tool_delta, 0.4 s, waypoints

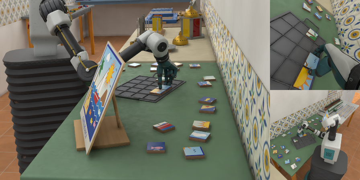R 112 514 1650, -6 99 -11, 50 12 86, 60, tips 15 9 124, 24 84 126, 6 84 125, -10 43 56, -22 42 51. Base. Camera 1341, -1 31 95, 100 4 0

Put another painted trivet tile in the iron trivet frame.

R499499495500500500503t500498500i500502500m500502500r500498507l501498505 B500500500
